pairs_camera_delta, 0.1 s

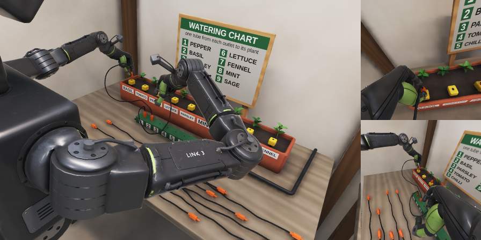R -91 -74 880, -51 72 48, -8 -59 80, 26, tips 16 18 107, 16 75 108, 6 44 74, -10 41 65, -21 39 59. L -248 -237 1223, 31 87 38, -39 48 -79, 1, tips 15 -35 124, 16 -57 125, 7 -45 62, -10 -43 56, -22 -41 51. Base. Camera 664, 8 -83 -56

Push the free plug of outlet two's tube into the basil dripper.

R: position x=+0 y=+0 z=+0 grip=+1 thumb thumb_x=+0 thumb_y=+0 thumb_z=-1 middle middle_x=+0 middle_y=+0 middle_z=-1 ring ring_x=+0 ring_y=+0 ring_z=-1 little little_x=+1 little_y=+0 little_z=-1 | L: position x=+0 y=+4 z=+3 rotation rx=-0.6 ry=-0.2 rz=+0.2 grip=-1 thumb thumb_x=+2 thumb_y=-19 thumb_z=-7 index index_x=+3 index_y=+19 index_z=-8 middle middle_x=+0 middle_y=+0 middle_z=+0 ring ring_x=+0 ring_y=+0 ring_z=+0 little little_x=+1 little_y=+1 little_z=+1 | base forward=+0 left=+0 turn_left=+0.0
